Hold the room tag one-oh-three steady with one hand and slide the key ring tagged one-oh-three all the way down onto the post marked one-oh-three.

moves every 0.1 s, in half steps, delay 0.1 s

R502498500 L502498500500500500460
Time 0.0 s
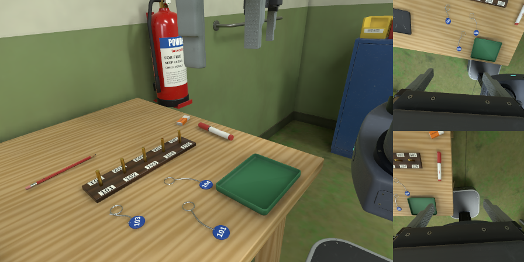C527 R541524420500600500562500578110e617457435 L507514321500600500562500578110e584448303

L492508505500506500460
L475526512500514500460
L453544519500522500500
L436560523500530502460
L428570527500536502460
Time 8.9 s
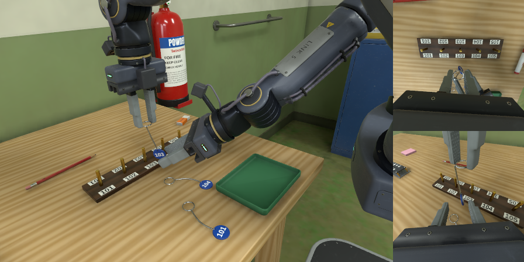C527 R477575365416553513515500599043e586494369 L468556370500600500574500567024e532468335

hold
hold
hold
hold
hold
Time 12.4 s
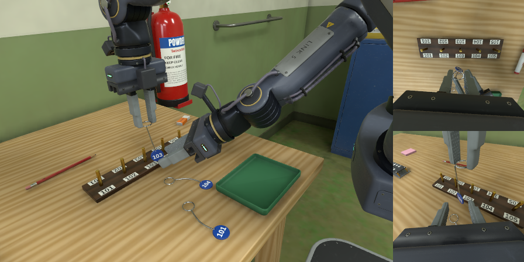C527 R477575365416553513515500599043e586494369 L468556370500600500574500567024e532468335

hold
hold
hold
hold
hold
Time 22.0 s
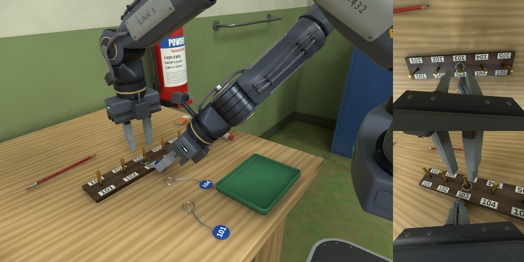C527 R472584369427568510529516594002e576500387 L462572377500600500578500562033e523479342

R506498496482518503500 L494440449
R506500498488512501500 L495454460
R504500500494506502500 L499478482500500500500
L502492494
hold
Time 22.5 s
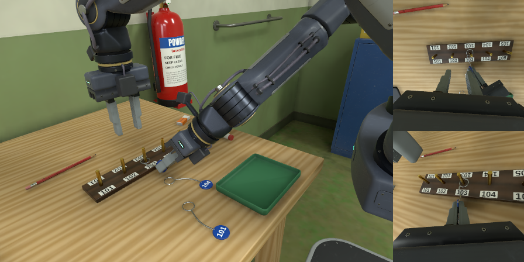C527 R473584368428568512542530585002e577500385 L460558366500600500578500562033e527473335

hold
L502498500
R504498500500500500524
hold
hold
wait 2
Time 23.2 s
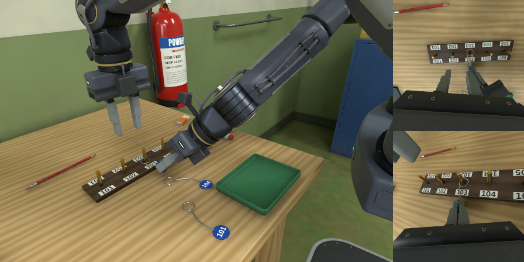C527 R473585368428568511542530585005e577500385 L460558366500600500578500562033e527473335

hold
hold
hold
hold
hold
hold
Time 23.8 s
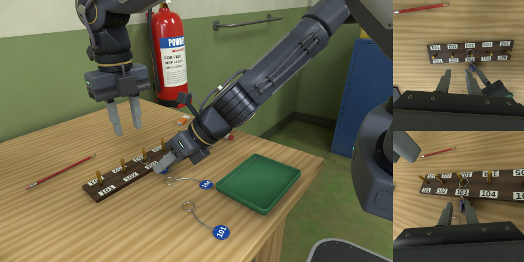C527 R473585368428568511542530585026e577500385 L460558366500600500578500562033e527473335

hold
hold
hold
hold
hold
R508494501
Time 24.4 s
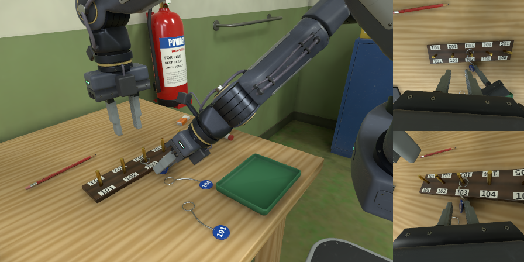C527 R473585368428568511542530585026e577500385 L460558366500600500578500562033e527473335

R514488499
R522480498
R528472496
R542460495e524450500
R553448492e534436498
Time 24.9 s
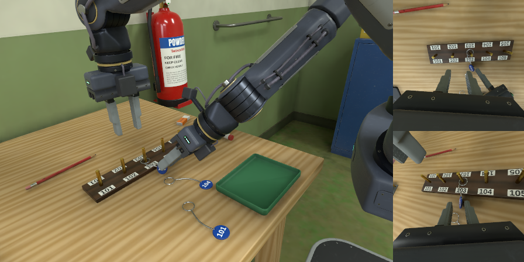C527 R477581368428568511542530585026e579495383 L460558366500600500578500562033e527473335

R559440492e542432495
R559440492
R548450495
R538460497
R522478498
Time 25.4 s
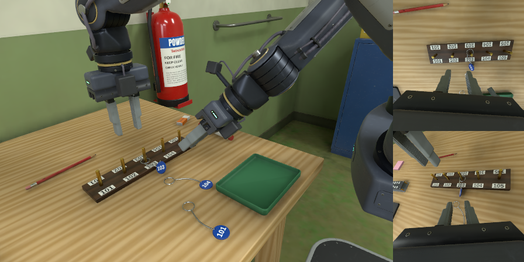C527 R489568366428568511542531585026e590478382 L460558366500600500578500562033e527473335

hold
R504498500
hold
hold
hold
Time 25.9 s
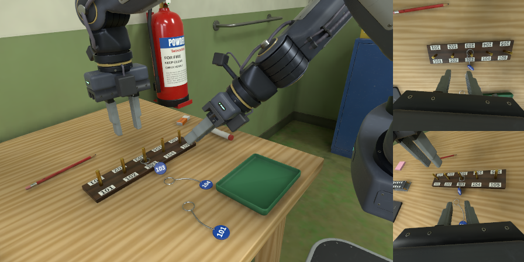C527 R493565365428568511542530585026e592475382 L460558366500600500578500562033e527473335

hold
hold
hold
hold
hold
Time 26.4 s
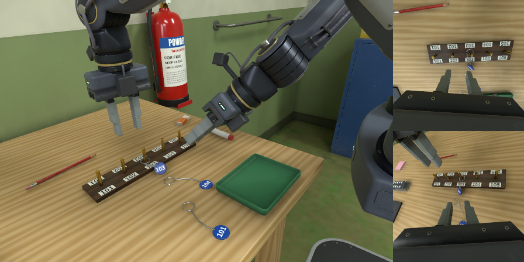C527 R493565365428568511542530585026e592475382 L460558366500600500578500562033e527473335

hold
hold
hold
hold
hold
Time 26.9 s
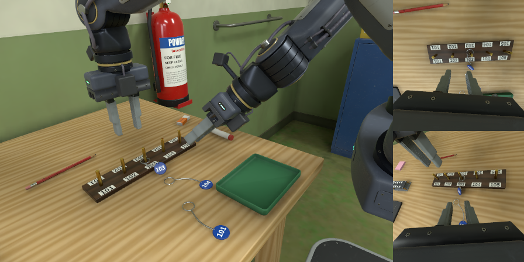C527 R493565365428568511542530585026e592475382 L460558366500600500578500562033e527473335

hold
hold
hold
hold
hold
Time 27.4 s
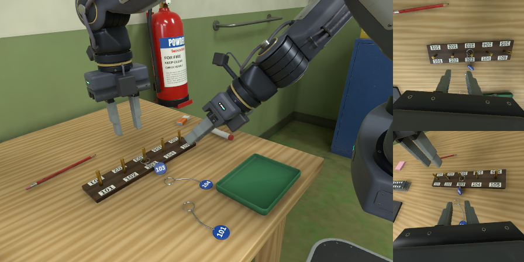C527 R493565365428568511542530585026e592475382 L460558366500600500578500562033e527473335

hold
hold
hold
hold
hold
hold
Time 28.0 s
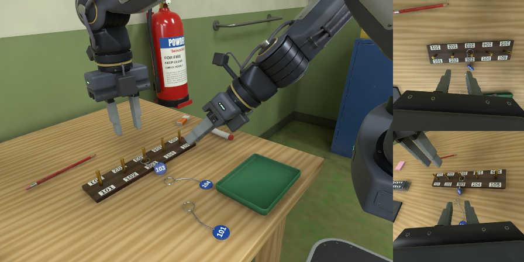C527 R493565365428568511542530585026e592475382 L460558366500600500578500562033e527473335

hold
hold
hold
hold
hold
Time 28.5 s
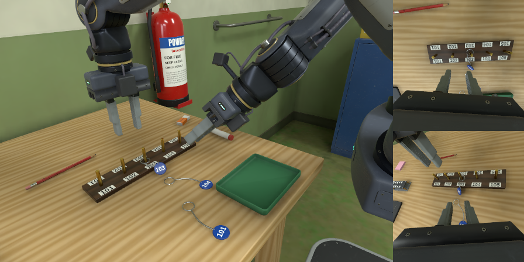C527 R493565365428568511542530585026e592475382 L460558366500600500578500562033e527473335

hold
hold
hold
hold
hold
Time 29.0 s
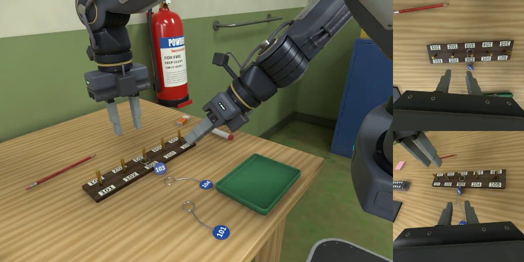C527 R493565365428568511542530585026e592475382 L460558366500600500578500562033e527473335

hold
hold
hold
hold
hold
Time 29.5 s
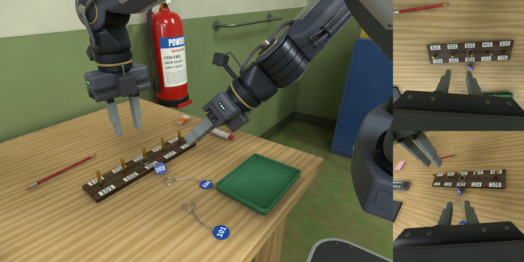C527 R493565365428568511542530585026e592475382 L460558366500600500578500562033e527473335

hold
hold
hold
hold
hold
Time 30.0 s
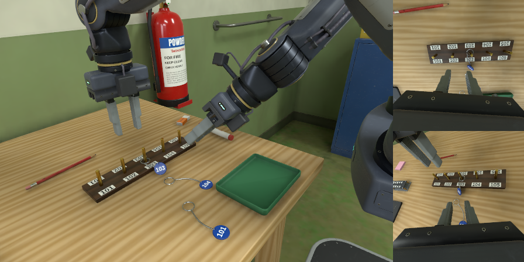C527 R493565365428568511542530585026e592475382 L460558366500600500578500562033e527473335

hold
hold
hold
hold
hold
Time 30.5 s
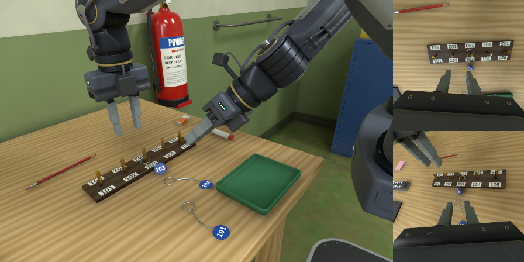C527 R493565365428568511542530585026e592475382 L460558366500600500578500562033e527473335

done
